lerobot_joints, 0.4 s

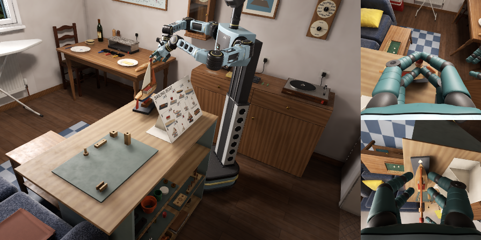R joints 87 61 -88 110 -89 65 85, 504 -176 280, 25 34 -91, -80 60 0, 28, tips 19 -22 131, 19 22 131, -19 22 131, -19 -22 131. L joints 83 29 -80 96 -121 55 -52, 600 -19 346, 59 -46 -66, -58 -81 5, 0, tips 19 6 131, 19 -7 131, -19 -6 131, -19 6 131. Torso joints 899. Base. Camera 941 1607 924, -28 -79 -54, -96 28 8
{"right_j1.pos": 87.1, "right_j2.pos": 61.1, "right_j3.pos": -88.0, "right_j4.pos": 109.8, "right_j5.pos": -89.1, "right_j6.pos": 65.0, "right_j7.pos": 84.9, "right_grip.pos": 25, "right_thumb_x.pos": 18.8, "right_thumb_y.pos": -22.1, "right_thumb_z.pos": 131.0, "right_index_x.pos": 18.6, "right_index_y.pos": 21.7, "right_index_z.pos": 130.9, "right_middle_x.pos": -18.6, "right_middle_y.pos": 21.9, "right_middle_z.pos": 131.3, "right_ring_x.pos": -18.6, "right_ring_y.pos": -21.9, "right_ring_z.pos": 131.0, "left_j1.pos": 82.7, "left_j2.pos": 29.2, "left_j3.pos": -80.3, "left_j4.pos": 96.0, "left_j5.pos": -120.8, "left_j6.pos": 54.6, "left_j7.pos": -51.9, "left_grip.pos": 0, "left_thumb_x.pos": 18.6, "left_thumb_y.pos": 5.6, "left_thumb_z.pos": 130.9, "left_index_x.pos": 18.6, "left_index_y.pos": -6.7, "left_index_z.pos": 131.4, "left_middle_x.pos": -18.6, "left_middle_y.pos": -6.4, "left_middle_z.pos": 131.2, "left_ring_x.pos": -18.6, "left_ring_y.pos": 6.2, "left_ring_z.pos": 131.2, "t1.pos": 898.8, "forward.pos": 0.0, "left.pos": 0.0, "turn_left.pos": 0.0}

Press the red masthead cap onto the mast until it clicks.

{"right_j1.pos": 87.1, "right_j2.pos": 61.1, "right_j3.pos": -88.0, "right_j4.pos": 109.8, "right_j5.pos": -89.1, "right_j6.pos": 65.0, "right_j7.pos": 84.9, "right_grip.pos": 24, "right_thumb_x.pos": 18.8, "right_thumb_y.pos": -21.6, "right_thumb_z.pos": 130.9, "right_index_x.pos": 18.6, "right_index_y.pos": 21.8, "right_index_z.pos": 130.9, "right_middle_x.pos": -18.6, "right_middle_y.pos": 21.9, "right_middle_z.pos": 130.9, "right_ring_x.pos": -18.6, "right_ring_y.pos": -22.0, "right_ring_z.pos": 130.9, "left_j1.pos": 81.3, "left_j2.pos": 29.4, "left_j3.pos": -81.0, "left_j4.pos": 96.0, "left_j5.pos": -122.4, "left_j6.pos": 53.3, "left_j7.pos": -51.5, "left_grip.pos": 0, "left_thumb_x.pos": 18.6, "left_thumb_y.pos": 2.5, "left_thumb_z.pos": 129.5, "left_index_x.pos": 18.6, "left_index_y.pos": -1.6, "left_index_z.pos": 129.4, "left_middle_x.pos": -18.6, "left_middle_y.pos": -2.4, "left_middle_z.pos": 129.3, "left_ring_x.pos": -18.6, "left_ring_y.pos": 2.2, "left_ring_z.pos": 129.2, "t1.pos": 898.8, "forward.pos": 0.0, "left.pos": 0.0, "turn_left.pos": 0.0}
